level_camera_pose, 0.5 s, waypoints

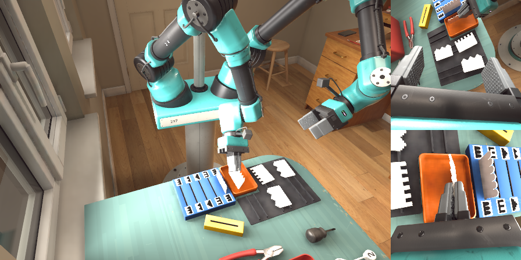R 128 632 553, 3 60 -80, -87 -38 -31, 2. L 342 476 577, -79 58 -20, 9 43 90, 94. Camera 676, 0 64 77, 100 1 0
R532658388503560420413462469002 L586619394421558480509543590094

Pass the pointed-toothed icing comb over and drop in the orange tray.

R532659388503559420413462469024 L586619394421558481510543590094
